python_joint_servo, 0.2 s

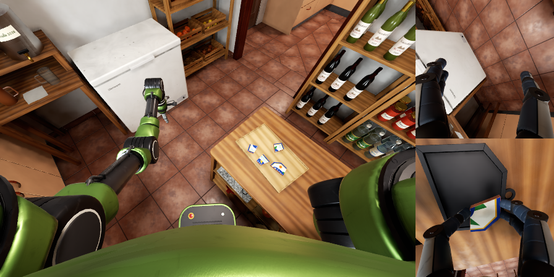R joints 92 26 52 -18 -109 -31, 34 -699 50, 3 -7 -100, 47 -88 7, 50, tips 0 -33 145, 12 34 147, -12 34 147. L joints 0 37 56 0 -104 0, 726 219 180, 48 0 -88, -88 0 -48, 126, tips 0 75 145, 12 -74 147, -12 -74 147. Torso joints 746. Base. Camera 97 -6 953, 47 -2 -88, -5 -100 0
right.servo_j([1.610, 0.449, 0.916, -0.322, -1.900, -0.547])
right.gripper.move(0.050)
right.move_thumb(0.000, -0.033, 0.145)
right.move_index(0.012, 0.034, 0.147)
right.move_middle(-0.012, 0.034, 0.147)
left.servo_j([0.000, 0.645, 0.976, 0.000, -1.819, -0.002])
left.gripper.move(0.126)
left.move_thumb(0.000, 0.075, 0.145)
left.move_index(0.012, -0.074, 0.147)
left.move_middle(-0.012, -0.074, 0.147)
torso.move(0.746)
base.move(0.000, 0.000, 0.000)

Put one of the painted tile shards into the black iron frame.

right.servo_j([1.638, 0.489, 0.836, -0.294, -1.875, -0.493])
right.gripper.move(0.035)
right.move_thumb(0.000, -0.022, 0.143)
right.move_index(0.012, 0.023, 0.145)
right.move_middle(-0.012, 0.023, 0.145)
left.servo_j([0.001, 0.647, 0.971, 0.000, -1.817, -0.002])
